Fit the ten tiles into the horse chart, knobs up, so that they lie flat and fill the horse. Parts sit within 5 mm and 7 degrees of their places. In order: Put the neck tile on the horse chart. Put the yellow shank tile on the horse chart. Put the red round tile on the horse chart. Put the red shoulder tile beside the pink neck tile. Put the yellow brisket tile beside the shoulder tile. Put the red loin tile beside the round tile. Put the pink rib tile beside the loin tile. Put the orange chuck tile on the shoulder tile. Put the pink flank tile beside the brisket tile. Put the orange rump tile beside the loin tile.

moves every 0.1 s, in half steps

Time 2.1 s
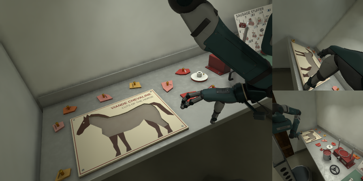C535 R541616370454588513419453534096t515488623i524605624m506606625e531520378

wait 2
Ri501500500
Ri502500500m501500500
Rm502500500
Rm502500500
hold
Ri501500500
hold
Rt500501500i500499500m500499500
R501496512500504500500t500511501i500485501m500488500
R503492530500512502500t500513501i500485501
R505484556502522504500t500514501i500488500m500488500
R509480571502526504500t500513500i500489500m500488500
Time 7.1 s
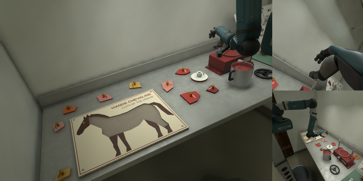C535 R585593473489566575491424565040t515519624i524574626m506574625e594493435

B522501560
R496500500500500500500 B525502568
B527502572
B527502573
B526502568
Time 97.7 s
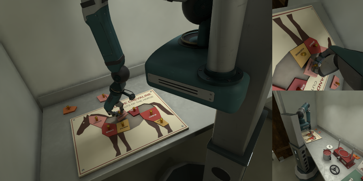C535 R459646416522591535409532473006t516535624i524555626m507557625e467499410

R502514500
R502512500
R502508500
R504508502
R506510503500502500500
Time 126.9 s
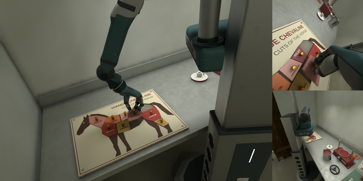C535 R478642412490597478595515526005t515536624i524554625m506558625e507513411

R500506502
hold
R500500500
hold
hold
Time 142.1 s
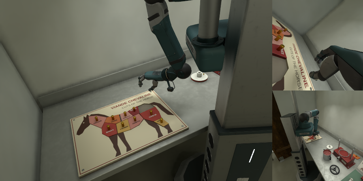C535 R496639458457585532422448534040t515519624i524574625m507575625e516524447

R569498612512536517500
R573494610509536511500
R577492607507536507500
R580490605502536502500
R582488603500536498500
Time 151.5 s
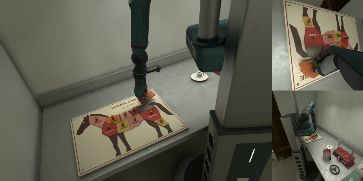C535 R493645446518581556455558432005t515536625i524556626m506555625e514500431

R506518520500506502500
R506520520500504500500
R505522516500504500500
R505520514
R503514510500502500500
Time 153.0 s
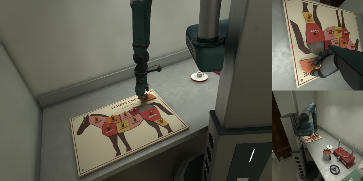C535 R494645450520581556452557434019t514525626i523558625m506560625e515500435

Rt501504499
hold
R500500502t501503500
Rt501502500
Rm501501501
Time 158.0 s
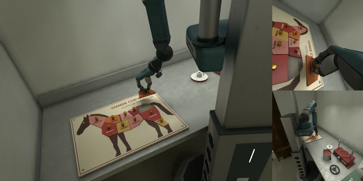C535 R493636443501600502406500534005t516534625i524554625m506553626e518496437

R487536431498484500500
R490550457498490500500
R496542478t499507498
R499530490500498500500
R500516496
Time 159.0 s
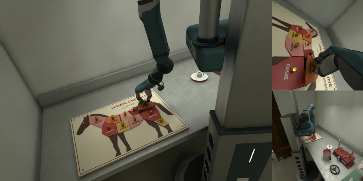C535 R491647433500600501404500526004t516535624i524554625m506553625e512507431

R500500500502498500500
R493500495506488497500
R489502489514478497500
R485502487516474496500
R487502489514476497500
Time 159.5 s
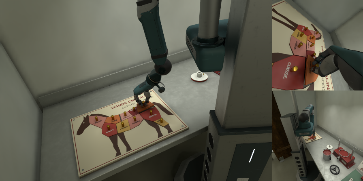C535 R489648431501599510401500511004t516535624i524554625m506553625e511507428

R487500493508484497500t498507498
R487500495
R488498497
R490498497
R494498499
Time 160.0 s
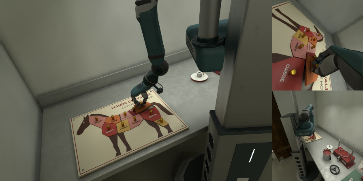C535 R486648430502599512400501506004t516534624i524554625m506553625e511506427

hold
R498500500
R500500500
R510496503
R519490508502500500500
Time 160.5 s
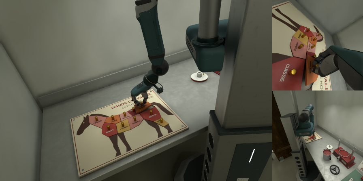C535 R487647431502599513400501507004t516534624i524554625m506553625e511506427

R521490510
R515492509502500500500
R511496505
R504498504
hold
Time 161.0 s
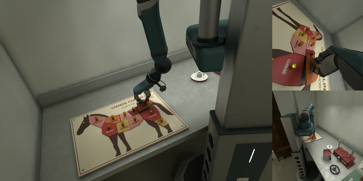C535 R490646432502599514400501507004t516534624i524554625m506553625e512505428

R502498502
hold
hold
R502510502496506500500
R502520504494510499500t498506498i500498499m500496498
R500522504t498505499
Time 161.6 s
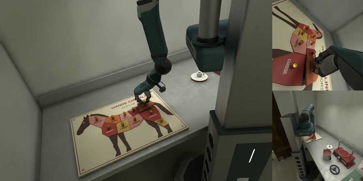C535 R490648433503599511401502511004t515534624i524554625m506553625e511507429

R500518502498502500500i500499500m500497499
R500512500t498504499
R500508500
R500506498
R500506498t499504499
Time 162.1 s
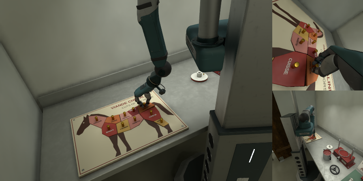C535 R490651433503599511401502511005t514534624i524554625m506553626e511510429

R500504498t500504499
R502504500
R502504502
hold
R500502502
R500502502
R500502502
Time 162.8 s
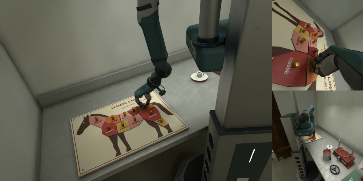C535 R490652433503599511401502511005t515533624i524554625m506553626e510511430

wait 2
Rt500502499m500499499
Rt500501500i500501500m500500501
R500498502t500498500i500502500m500502500
R500490502t500496500i500505500m500504500
R500478502t500490500i500511500m500514499
R502464502500502500500t500485500i500517500m500516499
R502444502498504500500t500490500i500515500m500516500
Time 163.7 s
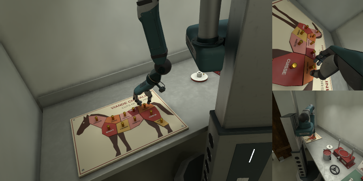C535 R490647433503599511401502512032t515521625i524569625m506568625e511507430

R500424504496506502500t501496500m500509500
R499410506492514503500
R501408510488520503500
R501418512488520503500
R501434510492516503500
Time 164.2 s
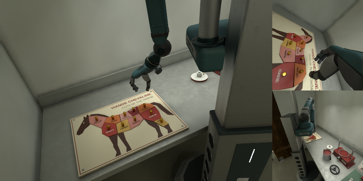C535 R490625435501600503403500526040t515519625i524574625m506574625e520486429

R499454508494510503500
R498472504496508502500
R500486502
R500494502
hold
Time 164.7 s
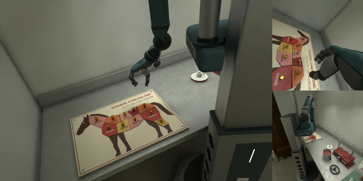C535 R490620436500600500405500530040t515519625i524574625m506574625e525479429

R500498500
hold
hold
hold
hold
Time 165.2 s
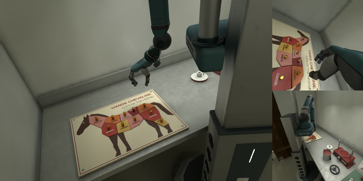C535 R490619436500600500405500530040t515519625i524574625m506574625e525479429

hold
hold
hold
hold
hold
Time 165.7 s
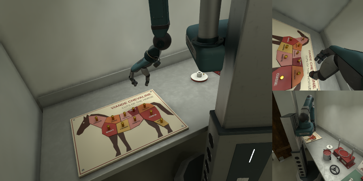C535 R490619436500600500405500530040t515519625i524574625m506574625e525479429

done
